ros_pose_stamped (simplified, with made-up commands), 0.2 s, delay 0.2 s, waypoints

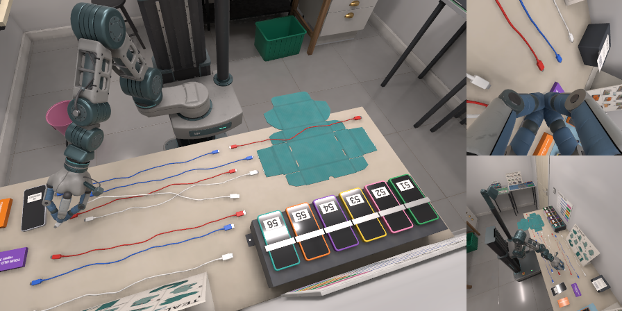R 425 -476 927, 52 -56 -64, -20 -81 55, 0, tips 0 -8 158, 9 0 159, 0 8 158, -10 0 158. Base. Camera 779 -64 1668, -47 17 -86, 29 96 2
pose: {position: {x: 0.4247, y: -0.4758, z: 0.9270}, orientation: {x: 0.906, y: -0.012, z: 0.292, w: 0.305}}
gripper: {position: 0.0000}
thumb: {thumb_x: 0.0000, thumb_y: -0.0083, thumb_z: 0.1583}
index: {index_x: 0.0093, index_y: 0.0000, index_z: 0.1586}
middle: {middle_x: 0.0000, middle_y: 0.0083, middle_z: 0.1577}
ring: {ring_x: -0.0098, ring_y: 0.0000, ring_z: 0.1582}
base: {forward: 0.0000, left: 0.0000, turn_left: 0.000}

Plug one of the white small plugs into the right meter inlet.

pose: {position: {x: 0.4546, y: -0.4605, z: 0.9317}, orientation: {x: 0.901, y: 0.103, z: 0.329, w: 0.262}}
thumb: {thumb_x: 0.0000, thumb_y: 0.0226, thumb_z: 0.1358}
index: {index_x: -0.0337, index_y: 0.0000, index_z: 0.1212}
middle: {middle_x: 0.0000, middle_y: -0.0330, middle_z: 0.1223}
ring: {ring_x: 0.0325, ring_y: 0.0000, ring_z: 0.1224}
base: {forward: 0.0001, left: 0.0000, turn_left: 0.000}
